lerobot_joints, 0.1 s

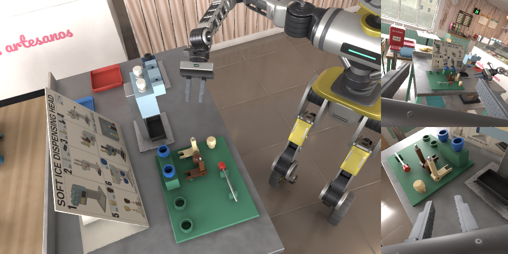R joints 88 106 -94 121 -72 34 -27, 415 -380 114, 70 39 -59, 49 -87 1, 34. L joints 32 54 40 112 -63 88 -8, 348 337 395, 59 -80 -7, -80 -60 8, 110. Torso joints 391. Camera 895 130 833, -41 -48 -78, -66 75 -11
{"right_j1.pos": 88.3, "right_j2.pos": 106.2, "right_j3.pos": -94.2, "right_j4.pos": 120.7, "right_j5.pos": -71.6, "right_j6.pos": 33.9, "right_j7.pos": -27.0, "right_grip.pos": 30, "left_j1.pos": 31.7, "left_j2.pos": 54.0, "left_j3.pos": 40.3, "left_j4.pos": 111.6, "left_j5.pos": -63.0, "left_j6.pos": 88.4, "left_j7.pos": -8.2, "left_grip.pos": 100, "t1.pos": 391.1}

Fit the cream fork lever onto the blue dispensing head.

{"right_j1.pos": 83.1, "right_j2.pos": 104.0, "right_j3.pos": -90.1, "right_j4.pos": 127.3, "right_j5.pos": -96.9, "right_j6.pos": 30.3, "right_j7.pos": 5.1, "right_grip.pos": 30, "left_j1.pos": 31.8, "left_j2.pos": 54.0, "left_j3.pos": 40.3, "left_j4.pos": 111.6, "left_j5.pos": -63.0, "left_j6.pos": 88.4, "left_j7.pos": -8.2, "left_grip.pos": 100, "t1.pos": 391.1}
